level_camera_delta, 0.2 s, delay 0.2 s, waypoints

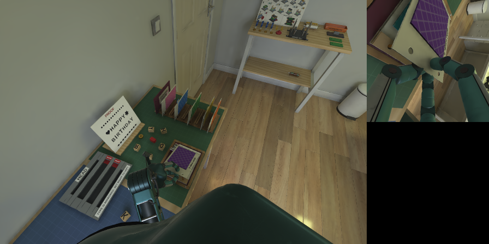R -34 696 277, 63 68 37, 78 -57 -27, 0, tips 0 -6 151, 11 6 153, -5 3 152. Base. Head -52 52. Camera 769, 0 78 62, 100 0 0

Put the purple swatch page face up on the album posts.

R500508496496500502544t500528478i458476461m535480464 B500500500 E503499
